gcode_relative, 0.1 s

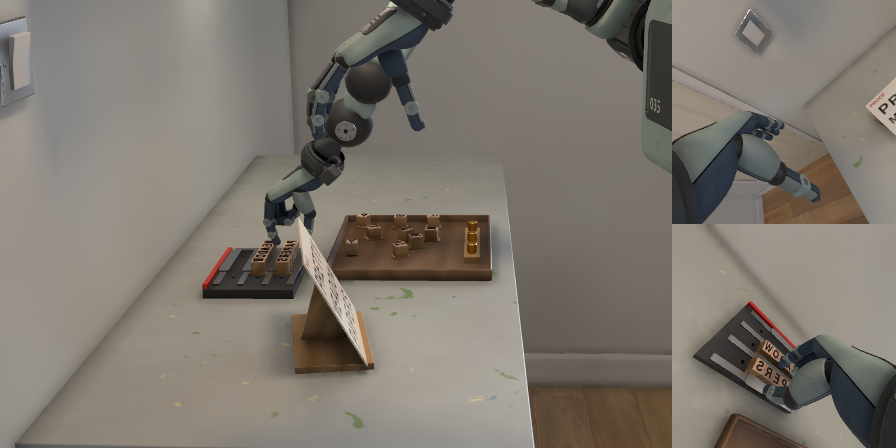R 584 -292 64, -3 -5 -100, 92 -40 -1, 18, tips 12 18 104, 13 62 106, 5 37 62, -8 34 55. L 520 214 329, 0 0 -100, -100 0 0, 81, tips 13 10 103, 18 -89 104, 3 -89 105, -11 -90 102. Base. Camera 642 1304 540, -8 -96 -28, -100 9 -4

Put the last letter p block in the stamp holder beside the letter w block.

T1 G91 G1 X-12.4 Y-23.3 Z0.4 A0.1 B-0.4 C-9.6 S17.9
